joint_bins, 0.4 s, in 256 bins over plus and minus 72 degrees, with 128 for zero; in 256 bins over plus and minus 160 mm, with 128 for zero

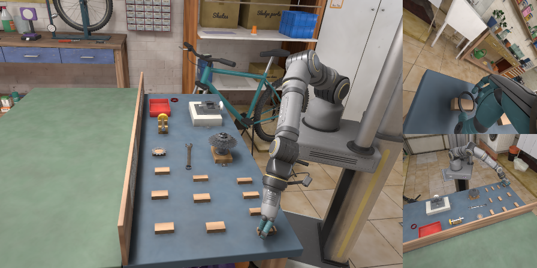R joints -50 59 32 78 -55 18 28, 224 566 813, 0 0 -100, 18 98 0, 29, tips 13 11 91, 13 68 92, 5 37 63. Torso joints 533. Base. Camera 278 1112 1377, 22 -85 -48, -96 -28 6

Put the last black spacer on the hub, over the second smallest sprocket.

128 128 128 128 128 128 128 53 129 135 128 129 122 128 128 128 128 128 128 128 128
